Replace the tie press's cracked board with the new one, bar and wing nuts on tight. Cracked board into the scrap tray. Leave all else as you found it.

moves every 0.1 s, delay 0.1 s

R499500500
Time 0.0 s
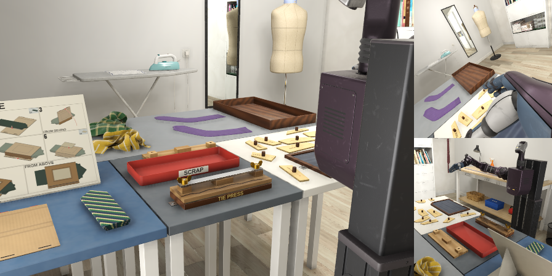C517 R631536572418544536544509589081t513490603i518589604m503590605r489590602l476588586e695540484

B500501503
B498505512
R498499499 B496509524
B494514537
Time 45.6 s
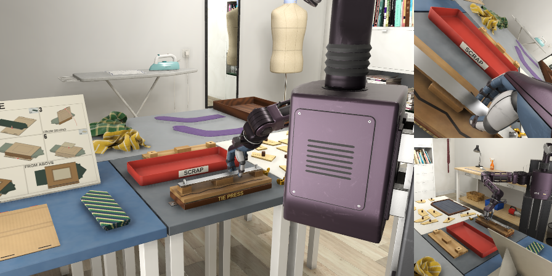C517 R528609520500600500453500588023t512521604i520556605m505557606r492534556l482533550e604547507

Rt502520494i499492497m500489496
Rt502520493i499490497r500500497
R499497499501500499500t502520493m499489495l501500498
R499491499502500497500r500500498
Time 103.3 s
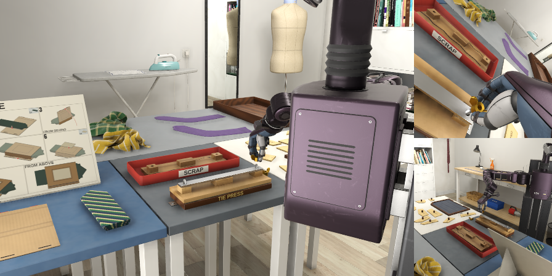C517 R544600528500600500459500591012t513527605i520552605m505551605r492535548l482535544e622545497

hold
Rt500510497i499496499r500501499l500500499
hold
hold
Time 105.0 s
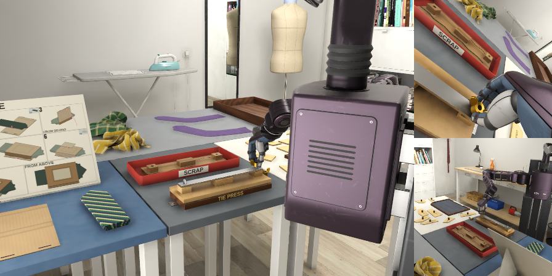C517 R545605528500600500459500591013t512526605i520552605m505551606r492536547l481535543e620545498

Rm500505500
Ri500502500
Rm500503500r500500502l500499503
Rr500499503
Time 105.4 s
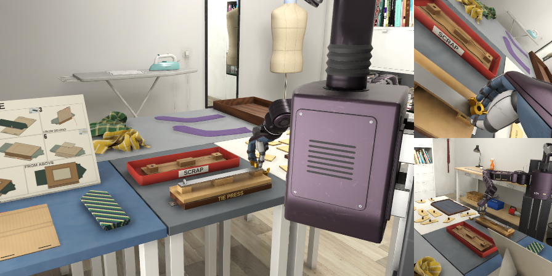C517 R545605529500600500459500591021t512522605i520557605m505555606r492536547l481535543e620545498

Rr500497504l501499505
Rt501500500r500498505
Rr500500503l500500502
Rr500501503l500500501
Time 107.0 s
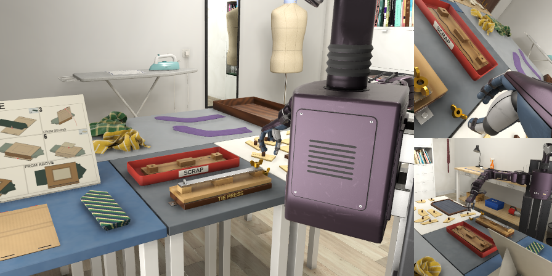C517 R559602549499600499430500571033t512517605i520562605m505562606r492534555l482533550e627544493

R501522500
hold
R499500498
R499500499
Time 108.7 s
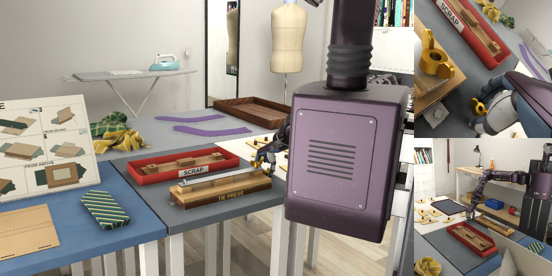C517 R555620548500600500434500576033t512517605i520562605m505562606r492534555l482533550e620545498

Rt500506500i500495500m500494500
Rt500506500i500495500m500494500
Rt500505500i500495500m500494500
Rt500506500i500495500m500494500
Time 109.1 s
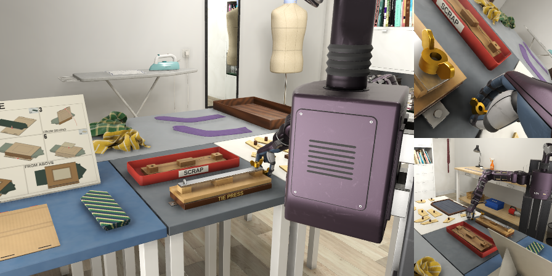C517 R555620548500600500434500576020t513523605i520556605m505555606r492534555l482533550e620545498

Rt500507500i500495500
Rt500502499i500495500m500499499
Rt500505498i500499499m500497498
Rt501510497i499497499m500494498r500500499l500500499
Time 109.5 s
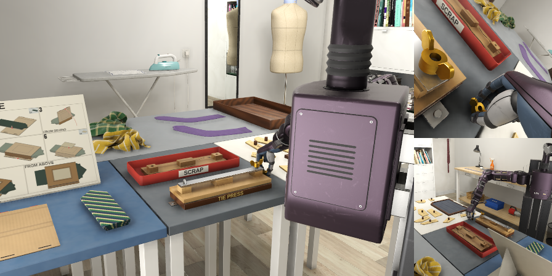C517 R555620548500600500434500576013t513525606i520551606m505551606r492534555l482533550e620545498

R499499499t501512497m500494498r500500497l500500498
R499492500t501510497
R499483500i500496499l500500498
R499469499t500509498r500500498l500500498e511500491
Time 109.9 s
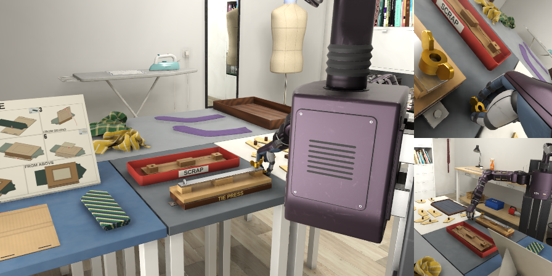C517 R555619548500600500434500576012t513526605i520552606m506551606r492534553l482533548e621545498

R499458498m499495498r500500498e512501491
R497453497
R492456494r500501498l500501499
R479470484500499500500t500510497i499495498m500494498
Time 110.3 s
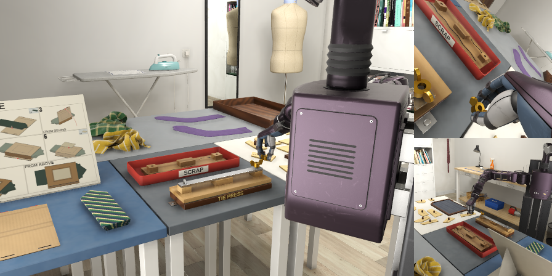C517 R555604547500600500434500576012t513526605i520552606m505551606r492534551l482533546e625545495

R466486474500498500500t500511497l501501498
R459495468500498500500m500494497r499501498
R458499467500498500500l500501498
R458500467500498500500
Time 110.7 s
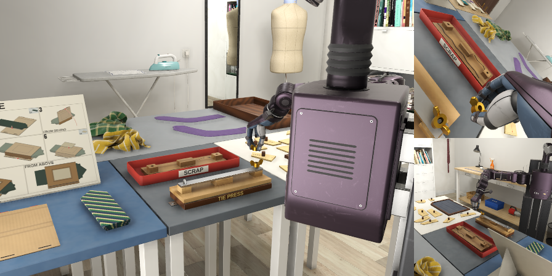C517 R543596539500600500433500574012t513526605i520551605m506551606r492535549l483534545e621544497

R458500467500498500500t501512497r500501499
R458500467500498500500
R459500468499498500500
R459500467499497500500
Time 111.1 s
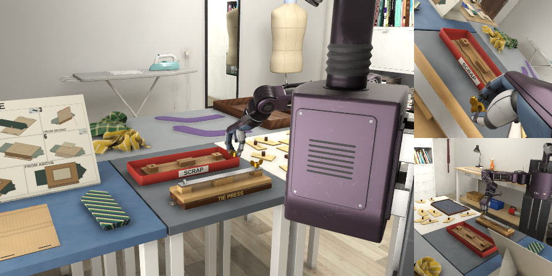C517 R525596526500600500431500572012t513527605i520551605m506550606r491536548l482535543e609544505

R458500467
R458500467500498501500e453498512
R459500467500498501500e452496509
R459500467500497500500
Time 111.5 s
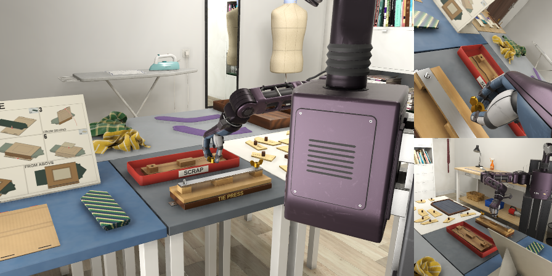C517 R508596513500600499429500570012t513527605i520551605m506550606r492536548l482535543e591545511

R461501468
R467508473500498500500t500510497m499495499
R477514481t500509498i499496499m500496499
R488511489r500499501l500500501
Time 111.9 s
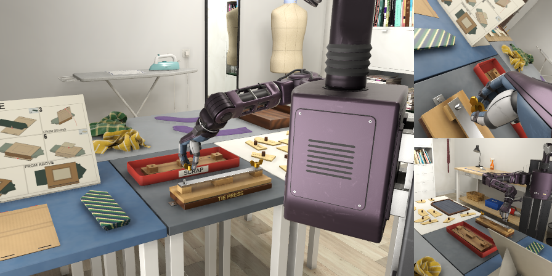C517 R492597501500600500427500568012t513527605i520551605m505551606r492536547l482535543e571545513

hold
hold
hold
hold
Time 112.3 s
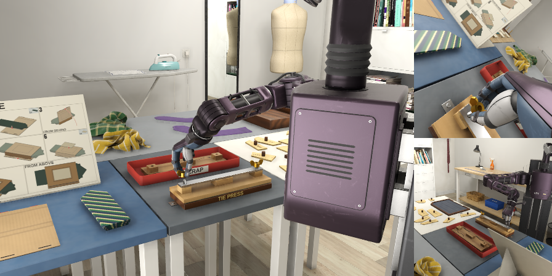C517 R489600498500600500427500568012t513526605i520552606m506551606r492535548l482535544e567546512

R500500499
R501499499
hold
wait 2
R500505499
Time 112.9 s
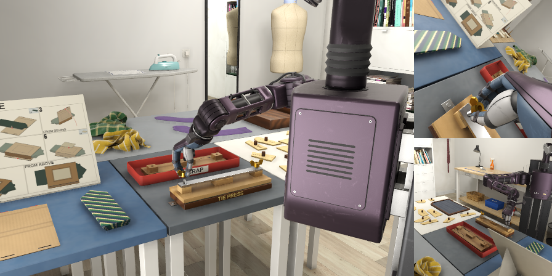C517 R489600498500600499426500568012t513526605i520552606m506551606r492535549l482535544e567546512

R500510500
R501511500
R501508499
R500505499
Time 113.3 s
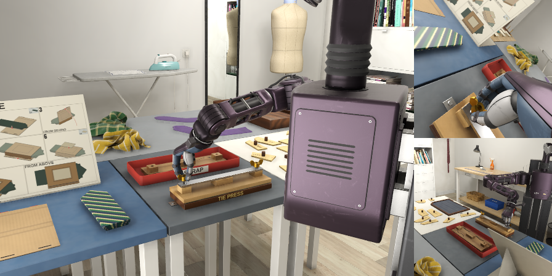C517 R489604499500600499426500568012t513526606i520552606m506551606r492535549l482535544e567548512

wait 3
Rt501505499i500498499m500498499
Rt501500500i500500501m500499500
Rt500498500i500502500m500502500
Rt500496500i500504500m500504500
Rt500494499i500507499m500508499r500500502l500500501
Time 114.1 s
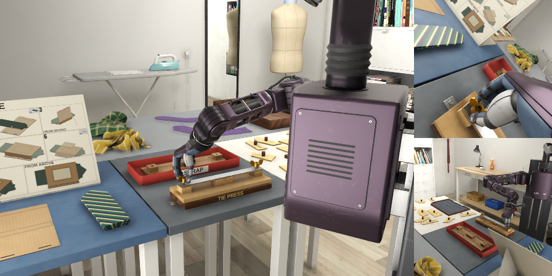C517 R489605499500600500426500568016t513524606i520553606m506552606r492535549l482535544e567548512

Rt500496499i500504500m500505499r500499504
Rt500499499i500501500r500500503l501498503
Rt500501500m499500500r500500503l501498503
Rt500502500m499499500l500500503
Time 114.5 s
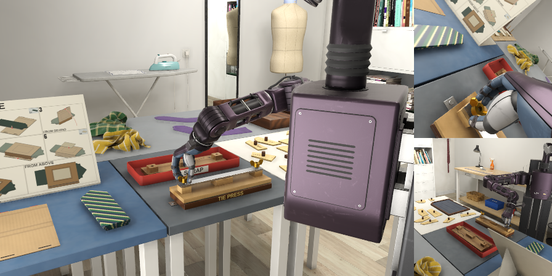C517 R489605499500600500426500568024t513520605i520557606m506558605r492535552l482533546e567548512

Rr500500502l500500502
hold
Rl500500501
Rr500499501l500500501
R501497499t500497500i500504500m500503500
R502487499502498502500
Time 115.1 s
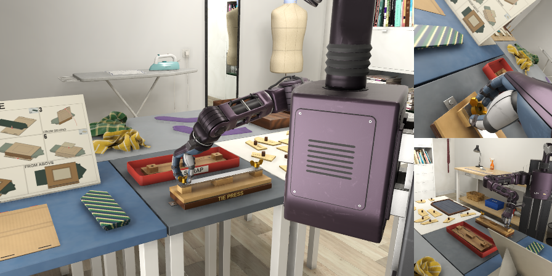C517 R489605499500600499426500568022t513522605i520557605m505557605r492534555l482533550e567548512

R503477500503497504500i500503500r500500501
R505478501505493507500
R508486502506490510500m500501500
R510493502508489511500
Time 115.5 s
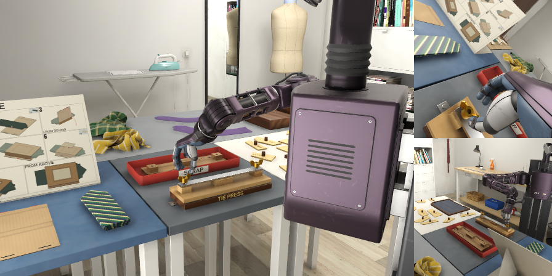C517 R490598499495600503423494564028t513519605i520560606m505560605r492534556l482533550e572546513

R510495503508489512500
R510496503508488512500
R509497502507489511500
R506498500505493507500
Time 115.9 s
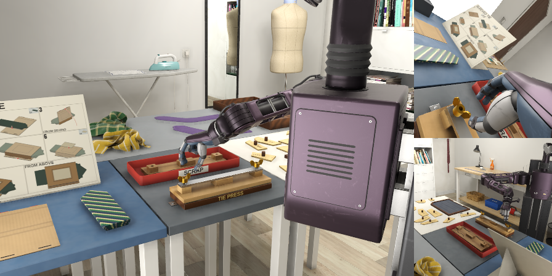C517 R494595501475596513416471547029t513519605i520560606m505560605r492534556l482533550e585548512

hold
hold
hold
R500500500
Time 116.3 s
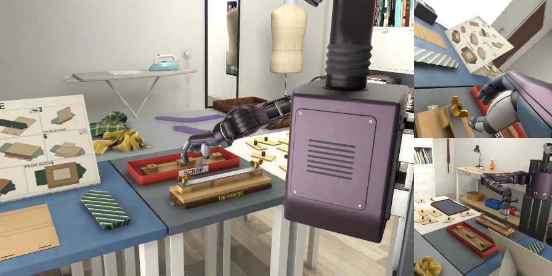C517 R495595501470594515416467542029t513519605i520560606m505560605r492534556l482533550e589548511

Rt503501500i500503500
Rt524513498i501519499m500510502r500499503l500500501
Rt540530487i502539493m500530503r499507529l500500514
Rt539545473i502547484m499554490r495543545l494519534
Rt517551463i501536481m499554480r494581526l484556529
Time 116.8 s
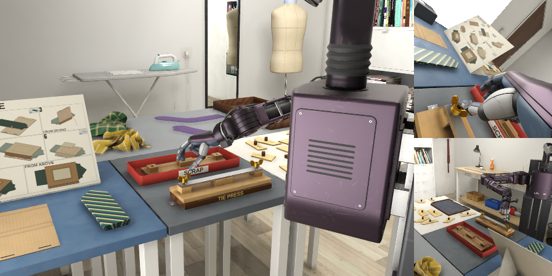C517 R495595502470594515416467542036t545537599i522589603m505581609r491534575l482532559e589548511

Rt494543467i500520485m499535480r495575500l484565509
Rt487525481l488547490
Rt494508494i499500500m499503497r500512491l497515492
Rt497495504i494481514m499482512r500496503l499503498
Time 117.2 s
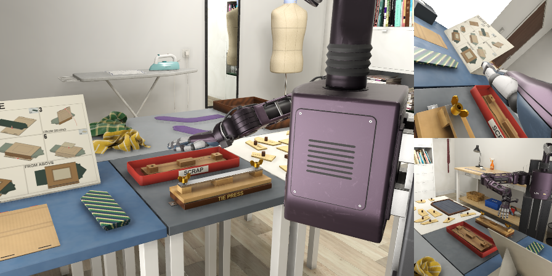C517 R495595502470594515416467542024t550586562i522618585m504626588r485615588l465597577e589548511

Rt495482510i491454522m499441515r502464514l502486508
Rt486471510i494435516m501417488r504428497l510452506
Rt477463503i499442504m502434464r505429466l515437481
Rt477469497i501466498m502470463r505458458l512454465
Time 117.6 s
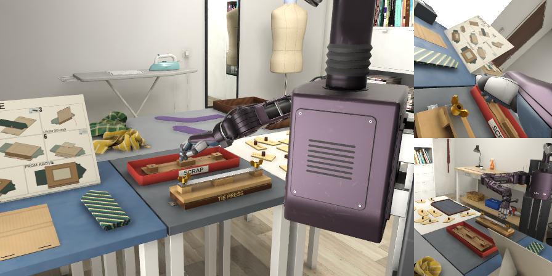C517 R495595502470594515416467542000t539565573i514563608m503552594r488558596l472564587e589548511

Rt483480495i500489498l507483471
Rt492491497i500497499m500498494l503498488
Rt497496498i500499500m500500496r500500495l501500495
R498503495t498498498i500499500r500500496
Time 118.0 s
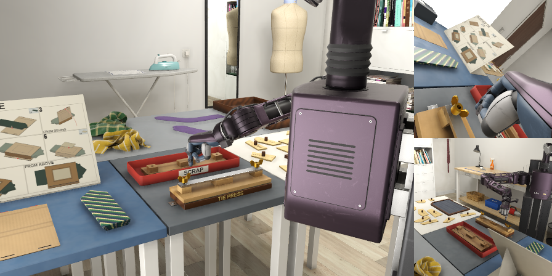C517 R495595502470594515416467542000t520539569i514542605m505536565r492534559l481532553e589548511

R494508487500501500500i500499500e486502502
R491513481500502500500
R490515480500502500500
R493516486500502500500i500499500
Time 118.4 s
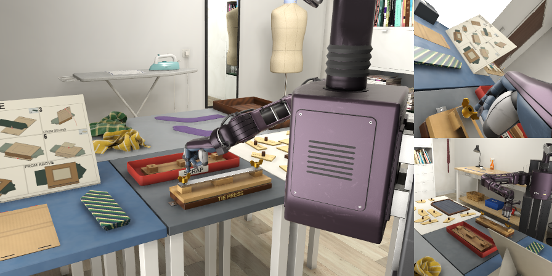C517 R493599497471594516417467544000t518537567i514541605m505537562r492534556l481532550e584550512

R496515493
R499512498
hold
hold
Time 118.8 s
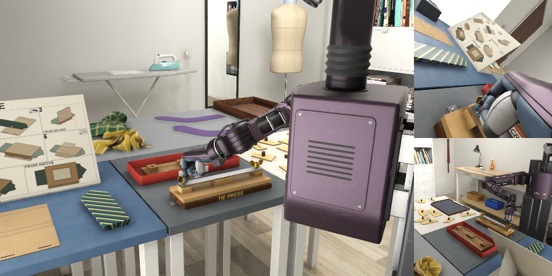C517 R491605494471594516417467545000t518537567i514540605m505537562r492534556l481532550e579553512

hold
R493499500
R486500502
R484500508
R487500514
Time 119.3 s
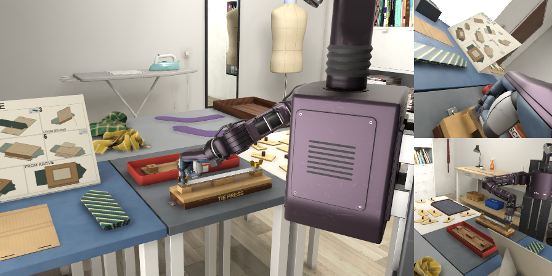C517 R488605495471594516417467545000t518537567i514540605m505537562r492534556l481532550e577554512

R496499519
R506500520
R516500514i499504502
R522500506i499504501
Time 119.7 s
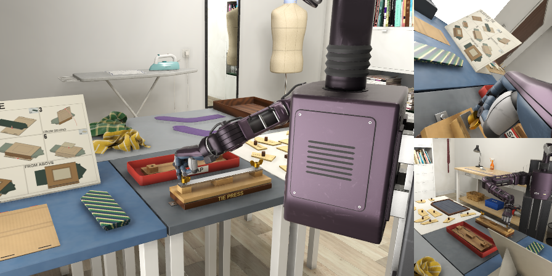C517 R486605501471594516417467545000t518537567i515538604m505537562r492534556l481532550e578553512

R522500493i500502501e518496499
R517500484
R506501478i500501500
R496501477i500498499
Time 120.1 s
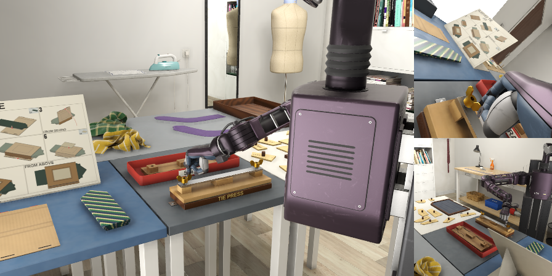C517 R494605501470594516417466545000t518537567i514544606m505537562r492534556l481532550e585552512

R485501481i500498499
R478500490
R478499502i500501500
R483499512
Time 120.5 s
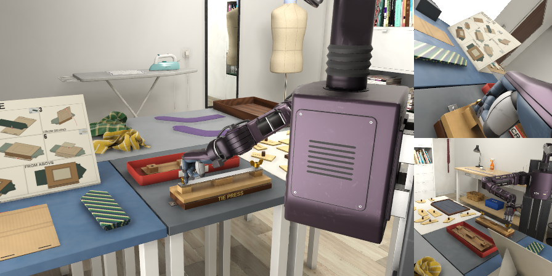C517 R490605494471594516417467545000t518537567i515538604m505537562r492534556l481532550e577554512

R493500519
R503500521
R513500517
R520500510i499504501
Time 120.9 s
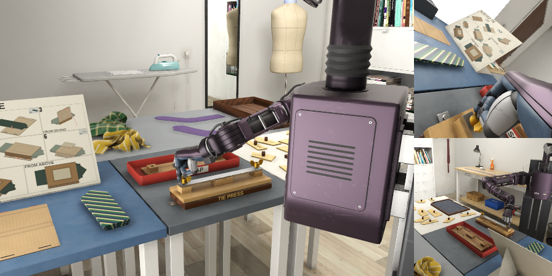C517 R486605501471594515417467545000t518537568i515537603m505537562r492534556l481532550e577553512

R522500497
R520500487i499504501e513497499
R511501479
R500501476i499503501
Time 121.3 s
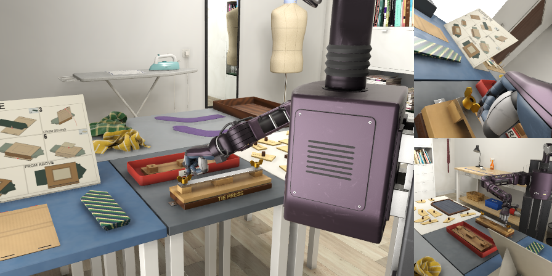C517 R494605501471594516417466545000t518537567i514541605m505537562r492534556l481532550e585552512

R488501479
R480501487
R477500498i500501500
R480500509i500501500
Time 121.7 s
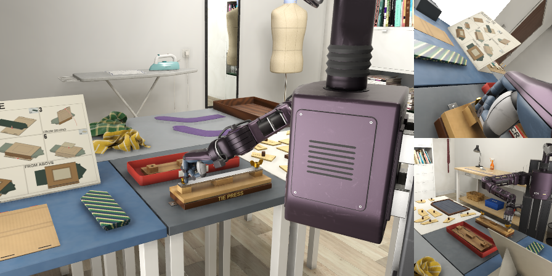C517 R491605494471594516417467545000t518537567i514542605m505537562r492534556l481532550e578554512

R489500518i500502500
R500500522i499505502
R511500518i499506502
R519500512i499506502
